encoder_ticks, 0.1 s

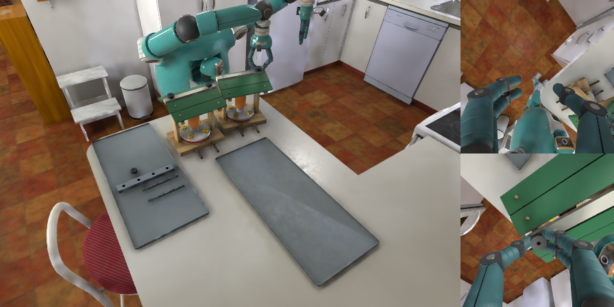R joints 133 20 -79 72 -58 94 31, 378 130 260, 0 -1 -100, -65 -76 1, 16, tips 0 -17 145, 12 16 146, -12 18 146. L joints 153 101 -111 103 -61 110 -18, 343 399 317, 0 0 -100, 65 -76 0, 50, tips 0 34 146, 12 -33 146, -12 -33 146. Torso joints 472. Base. Camera 1319 -614 874, -61 39 -69, 53 85 0
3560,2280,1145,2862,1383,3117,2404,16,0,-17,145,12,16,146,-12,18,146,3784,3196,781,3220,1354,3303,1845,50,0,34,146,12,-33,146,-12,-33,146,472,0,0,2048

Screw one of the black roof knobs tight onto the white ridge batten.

3568,2282,1126,2867,1394,3102,2520,1,0,9,132,12,-2,139,-12,-5,137,3784,3196,781,3219,1354,3303,1844,50,0,34,146,12,-33,146,-12,-32,146,472,0,0,2048
